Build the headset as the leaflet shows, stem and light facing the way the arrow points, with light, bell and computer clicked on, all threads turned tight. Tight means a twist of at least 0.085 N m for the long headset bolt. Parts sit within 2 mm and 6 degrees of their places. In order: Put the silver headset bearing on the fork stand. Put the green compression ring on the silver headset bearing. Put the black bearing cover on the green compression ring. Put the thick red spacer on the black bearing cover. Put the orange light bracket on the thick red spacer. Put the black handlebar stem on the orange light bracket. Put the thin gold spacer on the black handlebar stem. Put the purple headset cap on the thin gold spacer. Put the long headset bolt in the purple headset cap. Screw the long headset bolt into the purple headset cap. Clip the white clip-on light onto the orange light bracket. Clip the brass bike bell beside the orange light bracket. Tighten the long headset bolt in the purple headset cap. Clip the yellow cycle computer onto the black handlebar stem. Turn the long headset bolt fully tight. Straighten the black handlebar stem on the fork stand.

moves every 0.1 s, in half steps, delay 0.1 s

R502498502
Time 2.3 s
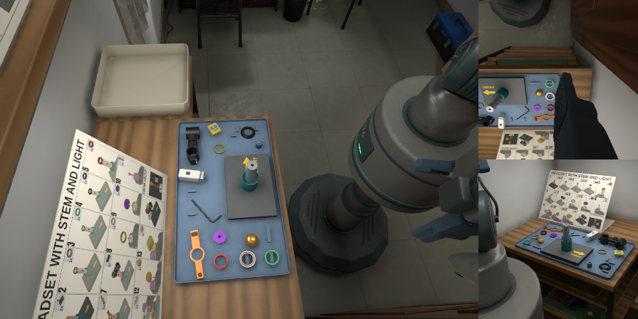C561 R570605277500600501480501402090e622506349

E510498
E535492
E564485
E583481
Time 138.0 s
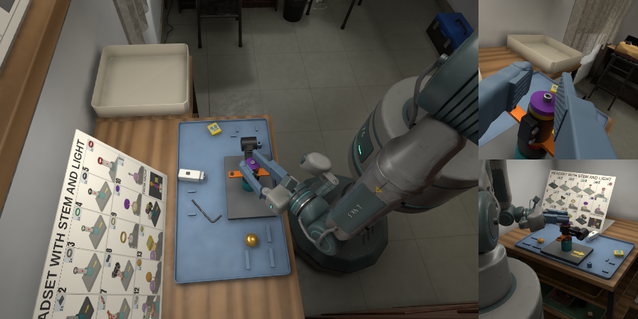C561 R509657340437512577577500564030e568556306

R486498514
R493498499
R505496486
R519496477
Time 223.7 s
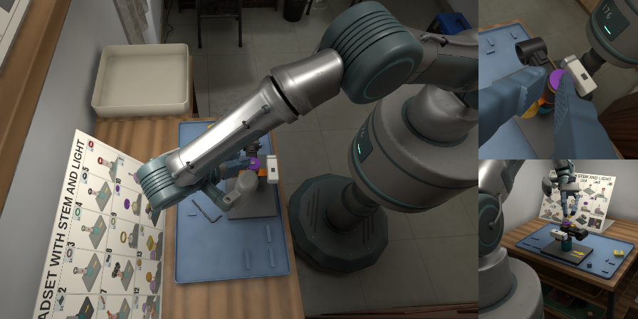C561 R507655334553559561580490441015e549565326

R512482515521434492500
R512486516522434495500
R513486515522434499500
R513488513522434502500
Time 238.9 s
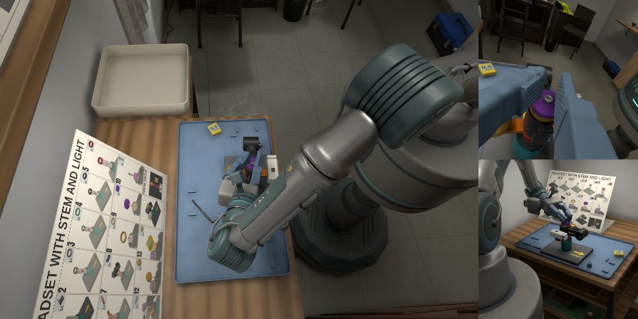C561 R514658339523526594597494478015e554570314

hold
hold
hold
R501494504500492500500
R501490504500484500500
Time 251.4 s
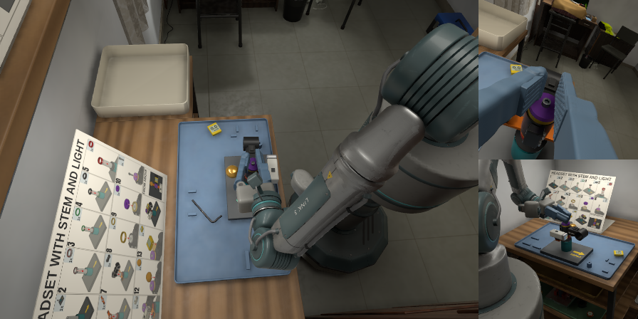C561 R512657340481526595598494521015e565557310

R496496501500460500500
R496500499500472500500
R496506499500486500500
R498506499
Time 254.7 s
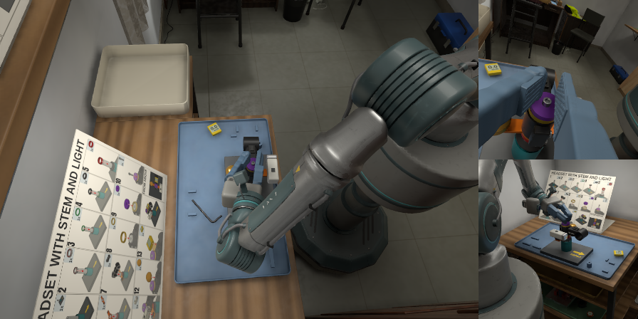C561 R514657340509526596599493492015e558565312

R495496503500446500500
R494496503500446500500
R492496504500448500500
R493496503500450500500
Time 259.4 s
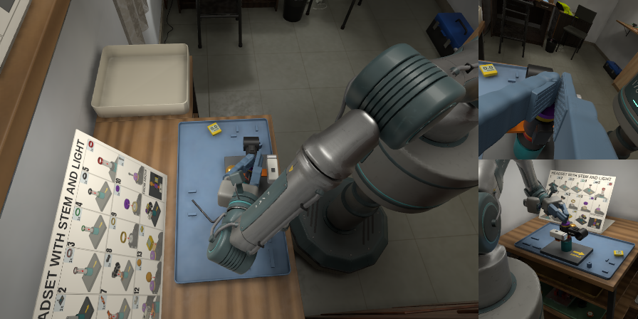C561 R514657338522526594598494479020e555570314

hold
hold
hold
hold
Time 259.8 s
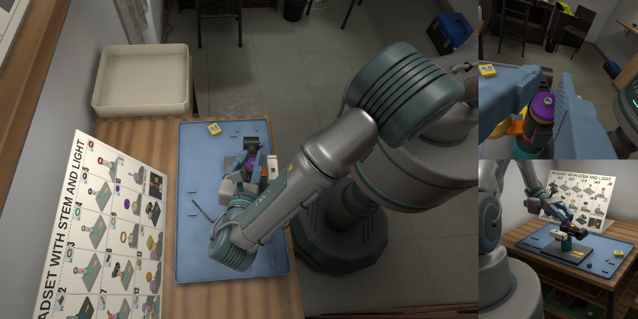C561 R514657339522526594597494478020e555570314

R503498501
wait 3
R501498504500490500500
R499498504500478500500
R499496502500464500500
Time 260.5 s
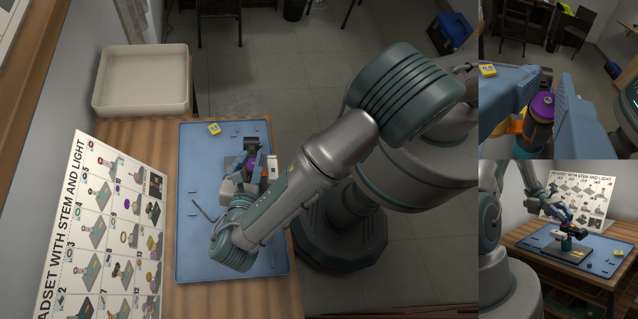C561 R514657339518526595598493483020e556568313

R496496503500454500500
R495496505500448500500
R492498504498446500500
R492498503498446500500
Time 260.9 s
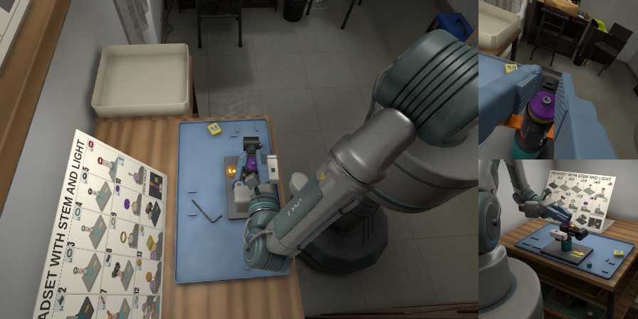C561 R513657340485525596598493517020e564558310

R493496503500446502500
R493496503500448502500
R493496501500448500500
R493498501500448500500
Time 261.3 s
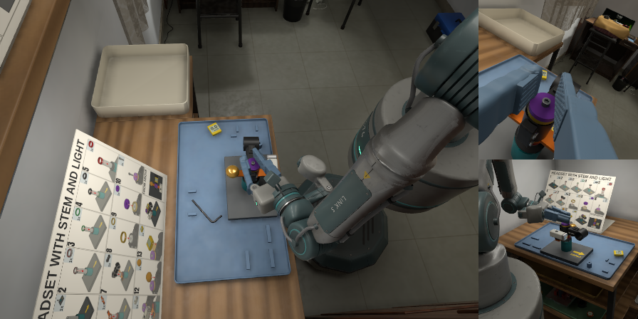C561 R510657340450526582584494553020e570550310

R494498498500448500495
R493496496500452500500
R494498497500458500500
R496502495500474500500
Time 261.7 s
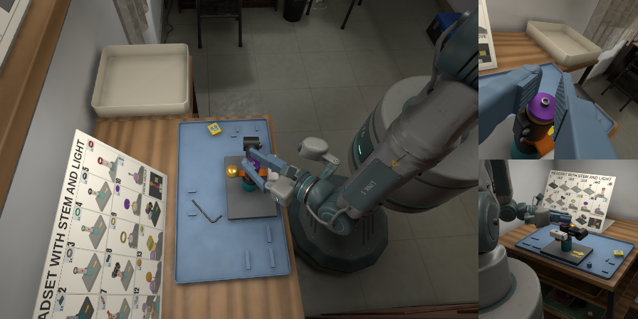C561 R509657339424526559560493580015e572546313

R498504494500490500500
hold
R502500499500500500492
hold
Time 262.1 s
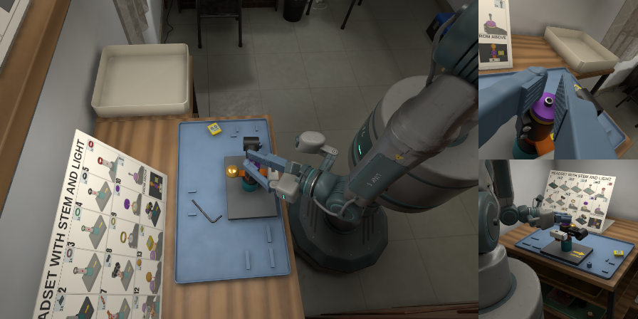C561 R508658338419526552553494585008e571546313

R504500502500500500500
hold
R505500504500500500497
hold
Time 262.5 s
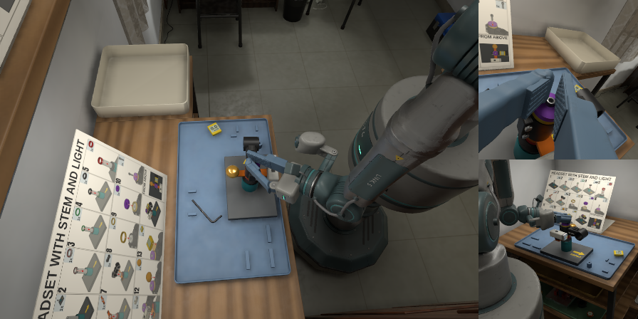C561 R508658338419526552552494585007e571546313

hold
hold
R505500504500510500500
R506500506500522500500
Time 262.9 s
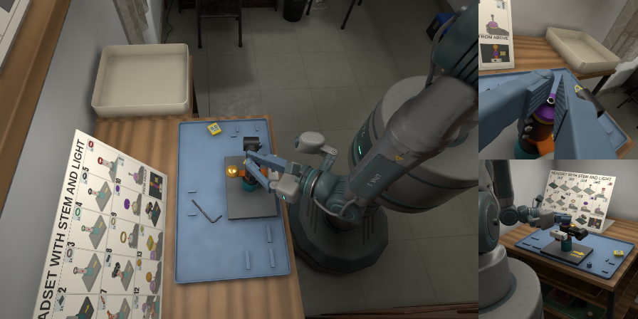C561 R508658338420526554554494584007e571546312

R508500507500532500500
R509500506500536500500
R510500508499538498500
R511500507499540498500
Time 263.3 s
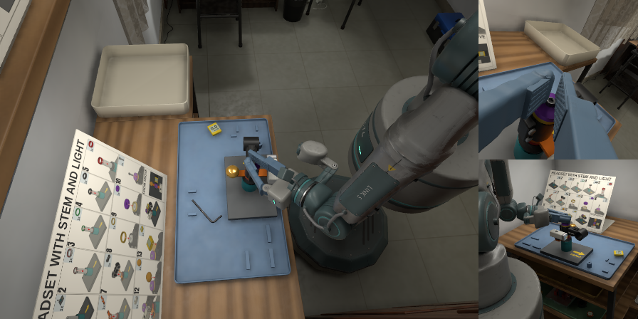C561 R509658339435526572573494568007e571549310

R510500507500540500500
R511500506500538500500
R509500504500534500500
R507500504498526499504
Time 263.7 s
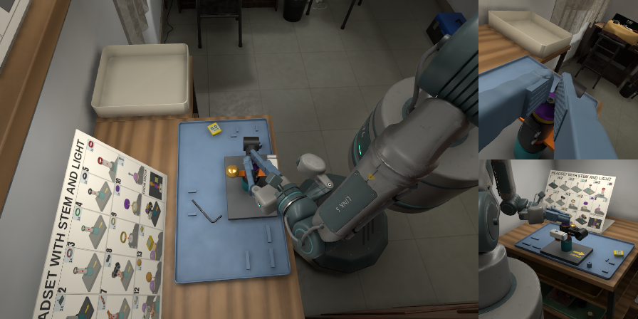C561 R510658339456526586588493547008e568553309

R504500505500516500500
hold
R503500503
hold
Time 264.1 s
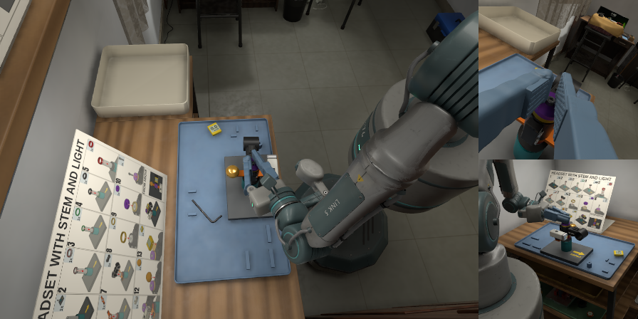C561 R510658339462525589591493541008e567555309

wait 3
R504500504497510501500
R504500504497518501500
R507500505500528500500
R507500504500532500500
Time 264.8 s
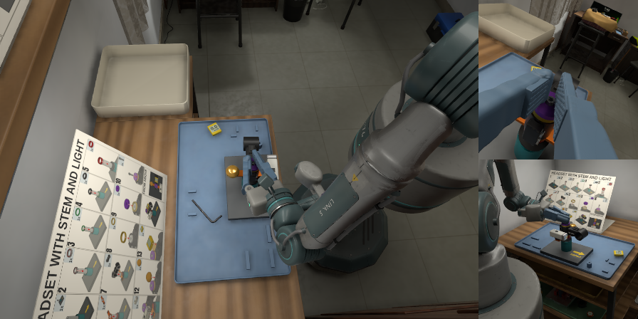C561 R511658339471526592595493531008e566557309

R507500504500536500500
R507500504500536500500
R508500503500536500500
R508500503500534500500
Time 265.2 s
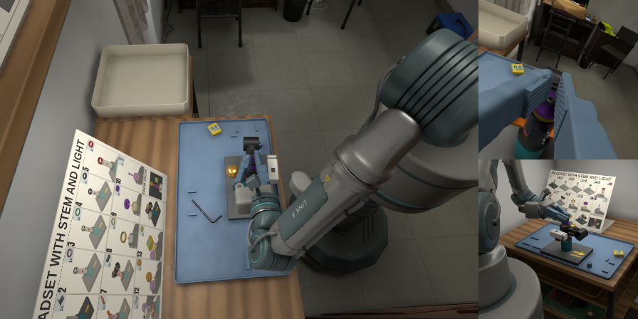C561 R512658339496526597600493506008e560563310

R506500504498530500500
R506500504498522500500
hold
R503500503500504500500
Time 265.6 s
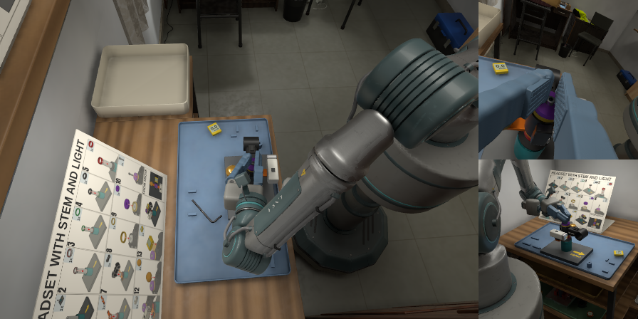C561 R513658339511526596599493490007e557567312

hold
hold
R503500503500500500510
R503500503500500500509
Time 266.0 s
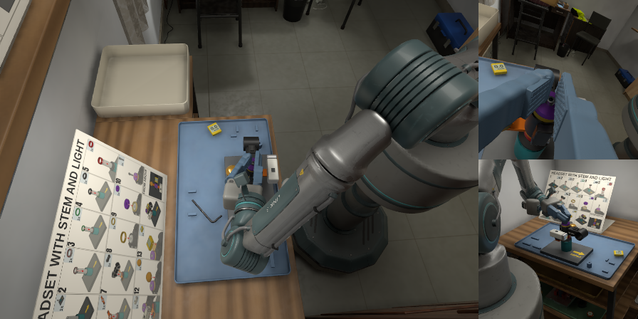C561 R513658339512526596599493490008e557567312

hold
hold
hold
R504492501
R507484505498500500540
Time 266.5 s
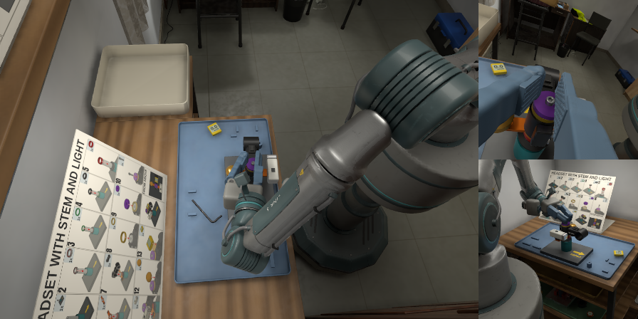C561 R513658339512526596599493490017e557567312

R510482521491496504540
R512488540482492509540
R512496556476488511536
R510502562472486510500
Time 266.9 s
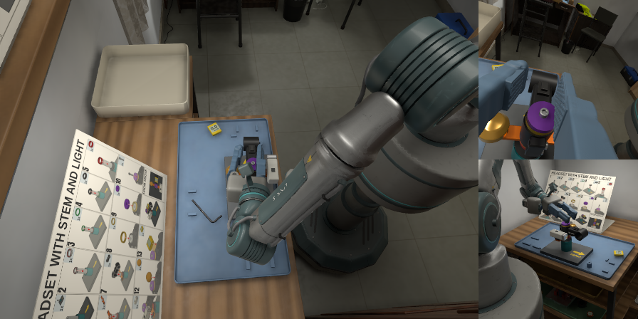C561 R514655345506534594600497495057e560555318

R510506565469486511500
R509510562470488511500
R510520547477490508500
R508530531485492506500
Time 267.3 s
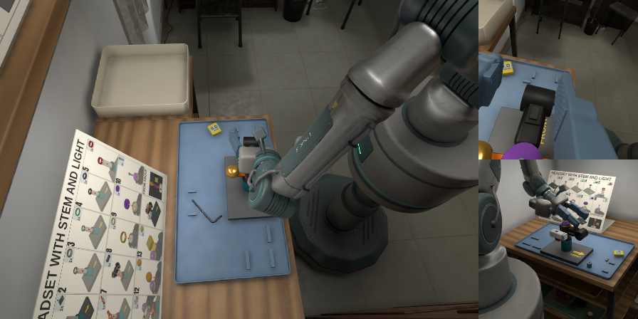C561 R516658358494553585600504504060e565541328

R504534516492496503500
R501532506
R500528502
R502522502
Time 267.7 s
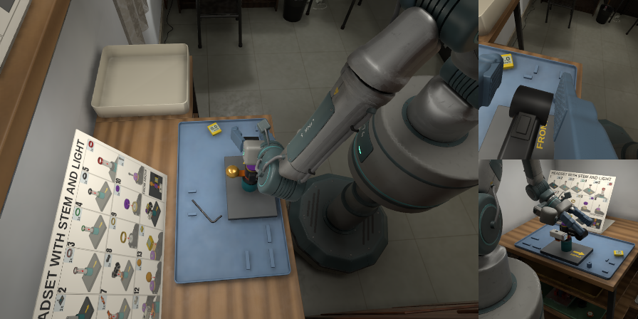C561 R516665361491557582600506507060e562544328

R504510501
hold
hold
hold
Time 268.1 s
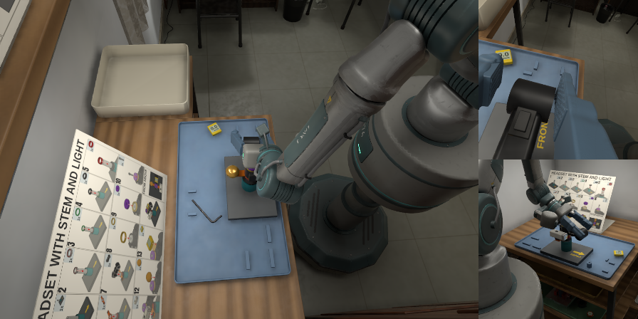C561 R517667361491557582600506507060e562545328

hold
hold
R500498500
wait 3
R500498500
R496498501
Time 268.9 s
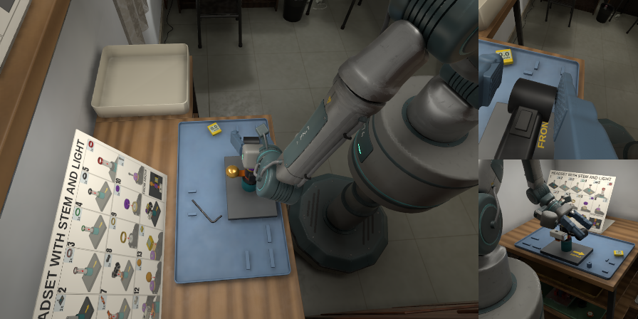C561 R516667361491557582600506507060e562545328

R494498501
R492498501
hold
hold
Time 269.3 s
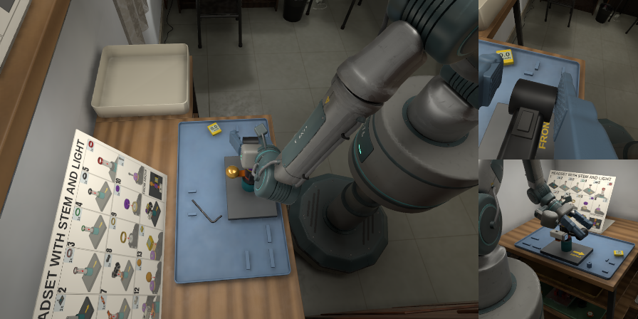C561 R515668361492557582600505506060e561546328

hold
hold
R496498498
R494498499
hold
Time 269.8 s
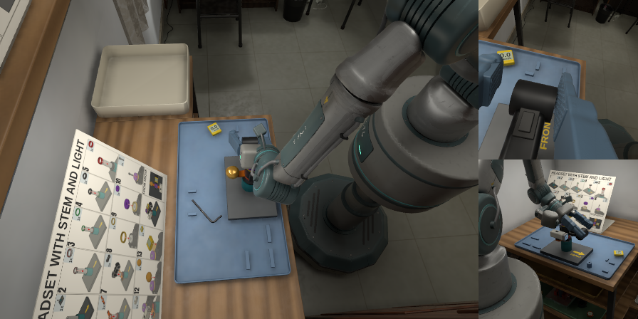C561 R515668361492557582600505506060e561546328

hold
hold
hold
hold
R504486500
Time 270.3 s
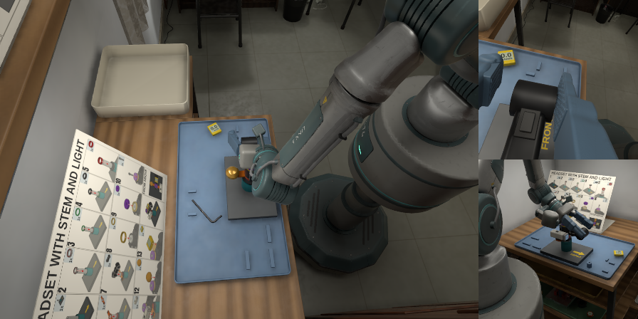C561 R514668361492557582600505506060e561546328

R506474501498498502484
R501456508496498500500
R487450522494494499500
R459478545490486497500
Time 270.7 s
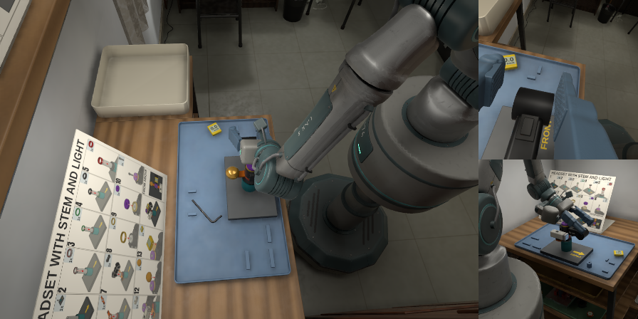C561 R512659363489560579599506510044e565540332

R436518566484476495500
R425546575478468493500
R426554574476464491500
R431560570475462489500
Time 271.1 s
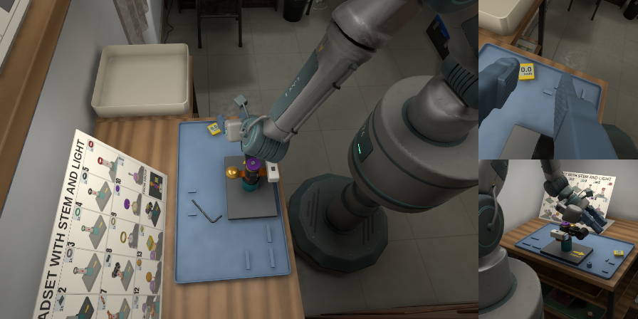C561 R498668377478571567596503528044e560539346

R435568564476462487500
R444578554479464487500
R452582543483470489500
R472570526488480492500
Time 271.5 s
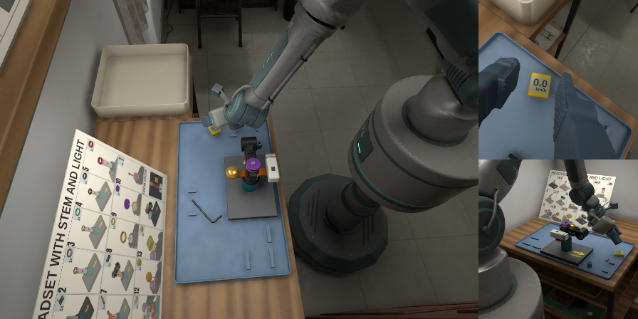C561 R486684388471582550586500550044e552547359

R490548510
R499524502497496501500
hold
hold
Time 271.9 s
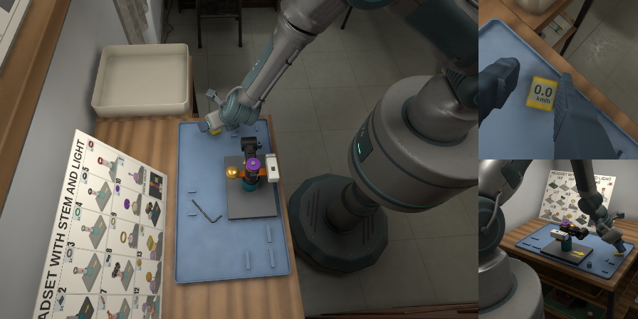C561 R484691390471584546584500554044e548551362

hold
R506506501
R508514503
R507520504
R503522502
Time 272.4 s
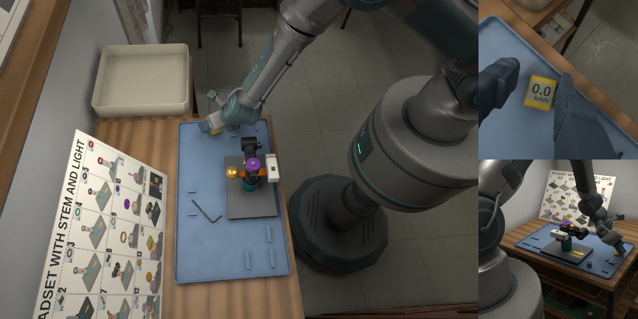C561 R485693390471584546584500554044e547553362

R503518499
R499508497
R500500500
hold
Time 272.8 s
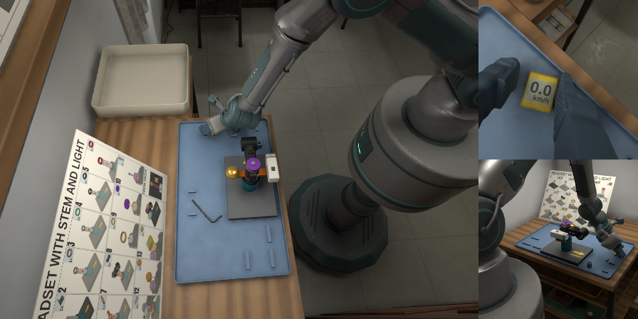C561 R485696390471584546584500554044e546555362

R502498501500500500460
R502498501500500500460
R502498501500500500460
R503498502500500500490
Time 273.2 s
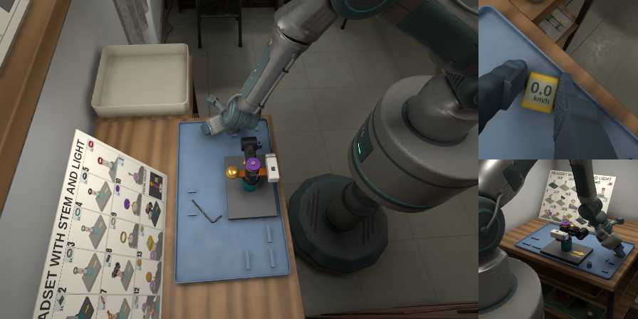C561 R485697390471584546584500554033e546555362

R502496501500500500490
R502486501500500500490
R502474501
R504468500
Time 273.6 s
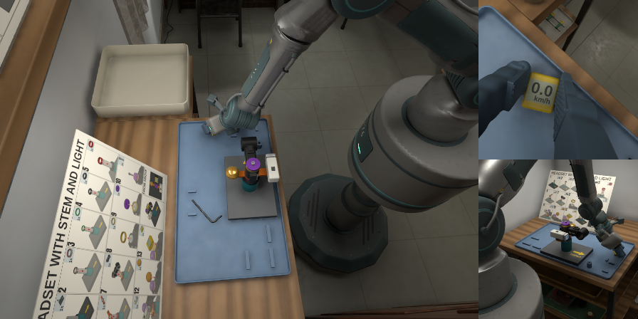C561 R485695390471584546584500554033e547554362

R504468500
hold
R502492501
hold
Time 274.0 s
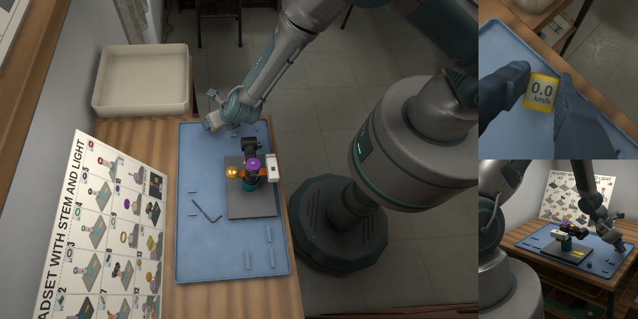C561 R485690390471584546584500554033e549551362

hold
R504482500
R508462495500502500500
R516436482499508502500
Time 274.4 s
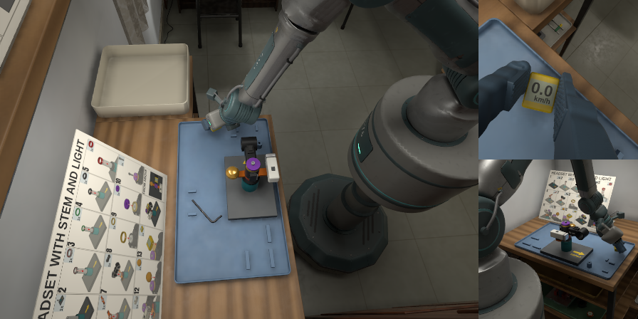C561 R485688390471584546584500554033e551548362

R525418466499514502500
R537414448500520500500
R544422435501524498500
R549432426500524500500
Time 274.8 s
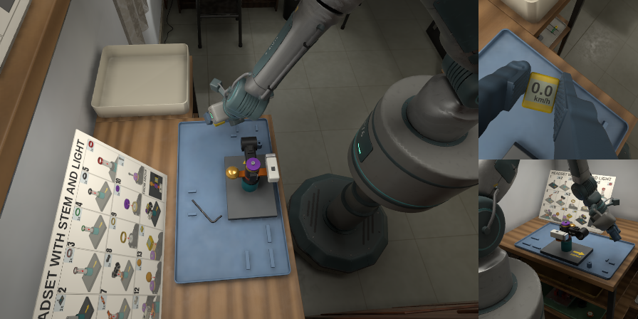C561 R491672381475584549590501544033e561536355

R552440420498526499500
R555446418498526499500
R555452415500526500500
R557458412500524500500
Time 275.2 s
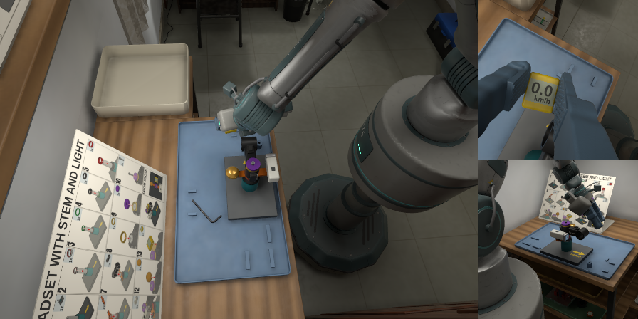C561 R501660364484584552596501528033e570530346

R557466408500524498500
R556478414498520498500
R549494424498516500500
R533512453498510500500
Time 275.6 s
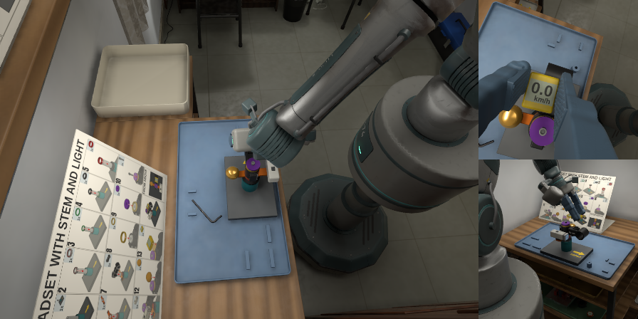C561 R512654346492583555599501513033e576528337

R516522479
R504518496
hold
hold
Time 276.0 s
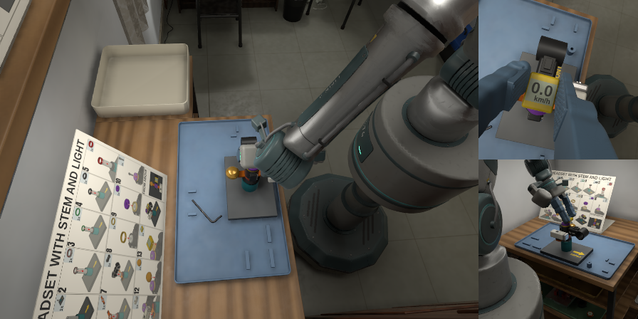C561 R515657341494584554600501509033e574530335

hold
R499500516502500502500
R498500532
R497502548502498502500
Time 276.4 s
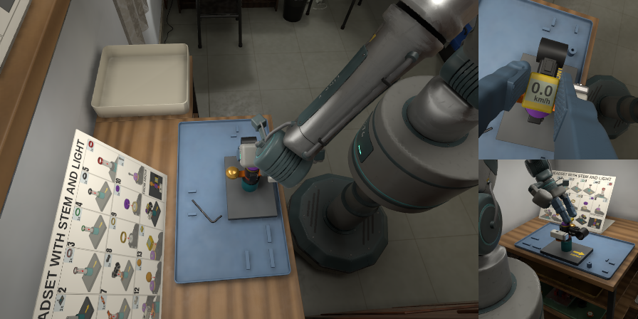C561 R514658345493583555600502509033e574530336

R497504554502498502500
R498508538
R501514520500500502500
R502516506
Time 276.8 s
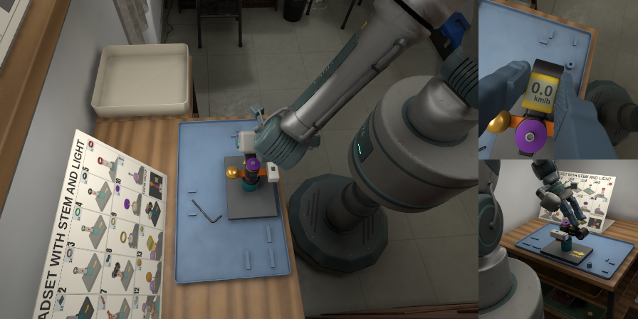C561 R514660352492583555599503510033e572530339

R502512502
hold
hold
hold
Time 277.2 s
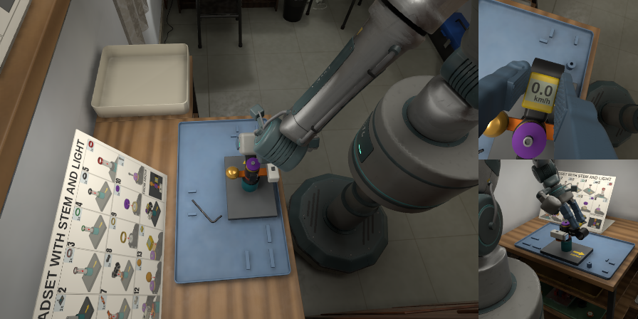C561 R514662352492583555599503510033e572530339

R502504502
R502508504
R502512504
R500518506
R500520508
R500522508
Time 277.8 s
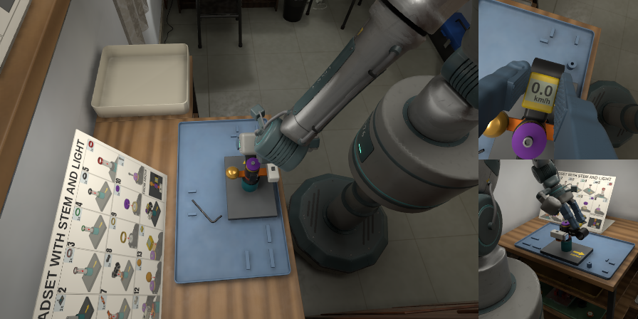C561 R514662352491583555599503510033e571531339

hold
R500522508502500500500
hold
hold
R502518508
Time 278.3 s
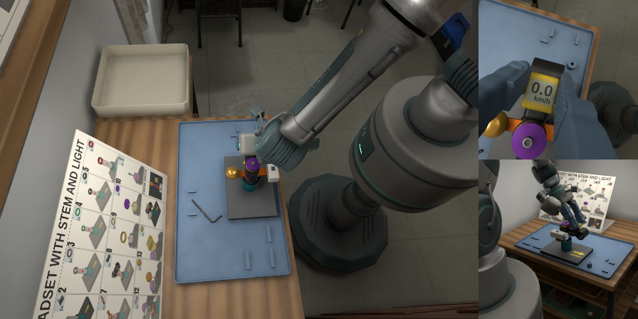C561 R514662352491583555599504511033e571531338

R502514506
R502508504
R502502502
R502498502
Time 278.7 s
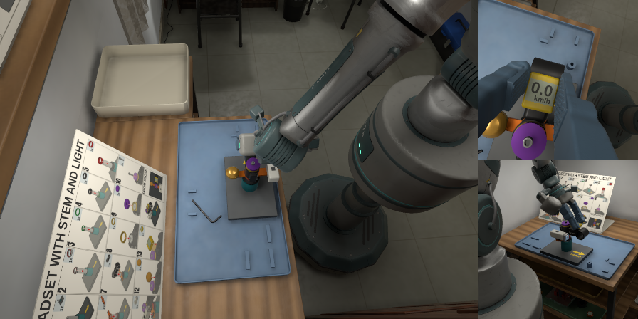C561 R514662352492583556599503511033e571531338

R502494502
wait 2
R502496502
R502498502498500502510
R502498502498500502508
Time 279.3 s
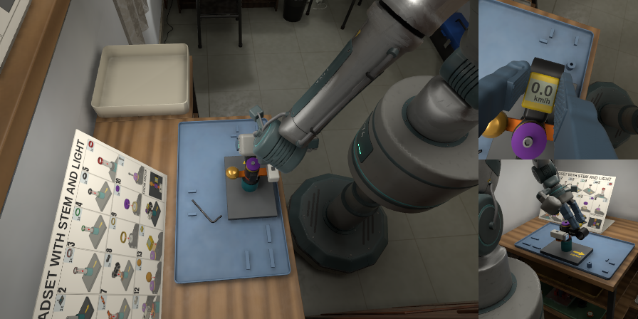C561 R514662352492583556599503511033e571531338

hold
hold
hold
hold
R504496502
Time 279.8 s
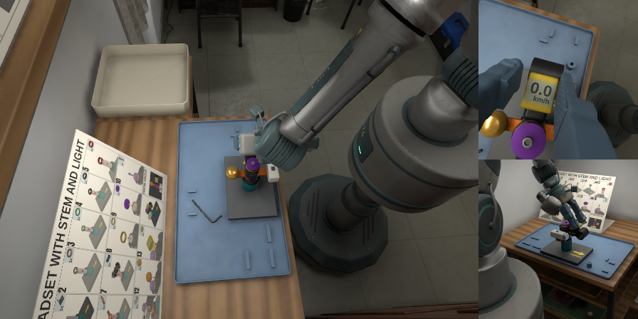C561 R514662352491583555599503511041e572530339

hold
hold
R504498500
hold
hold
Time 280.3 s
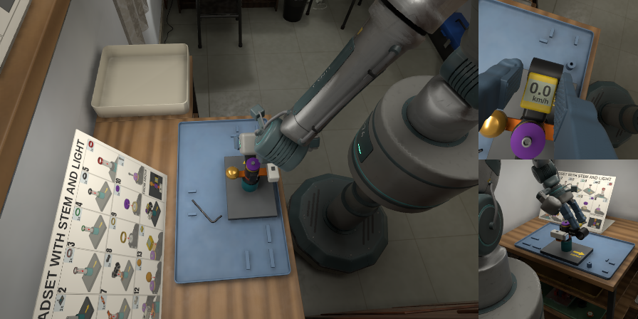C561 R514662352491583555599503511041e572530339

hold
R502482502502500500500
R502468500504498502477
R500466494514488505500
R499474488526478507500
